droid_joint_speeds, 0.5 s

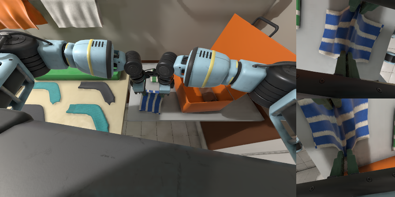R joints 111 13 -98 88 82 -81 -20, 506 -17 853, 5 -3 -100, 99 10 5, 9. L joints 117 30 -106 101 87 -64 -13, 498 85 854, 6 -17 -98, -99 -9 -4, 3. Torso joints 414. Base. Head 9 57. Camera 179 11 1307, 53 9 -84, 16 -99 0

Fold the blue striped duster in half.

[0.21, 0.06, 0.06, 0.22, -0.03, 0.00, 0.06, 0.96, 0.24, 0.08, 0.04, 0.27, -0.14, -0.13, 0.32, 1.00, -0.001, 0.000, 0.000, 0.000, 0.00, 0.00]
